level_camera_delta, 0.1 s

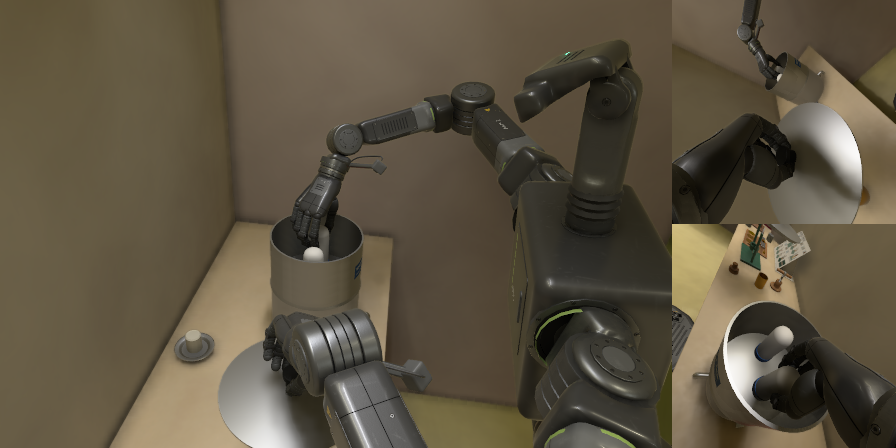R -7 644 953, 0 100 1, -55 1 -83, 36, tips 14 21 124, 21 72 125, 4 72 124, -12 67 122, -27 69 109. L -32 546 473, -33 94 9, -2 9 -100, 18, tips 13 -32 124, 21 -64 125, 4 -66 125, -12 -60 122, -28 -63 110. Base. Camera 854, 2 54 84, 100 -4 0

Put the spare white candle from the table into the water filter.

R499501500499541501485t503520495i499489497m500493499l500500500 L500499500500500500485t502489497i500509497m500503499r500500500l500500500 B500500500
